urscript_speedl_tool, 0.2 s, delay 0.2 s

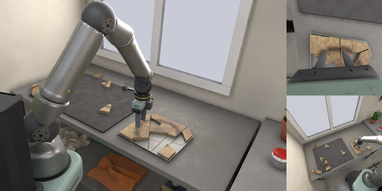R 29 633 961, 0 100 0, 39 0 92, 52. Base. Camera 685, 3 46 89, 100 -6 0

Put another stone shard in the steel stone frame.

speedl(in_tool([0.211, 0.085, -0.051, 0.03, 0.01, -0.31]), a=5)
rq_move(135)
set_base([0.000, 0.000, 0.00])
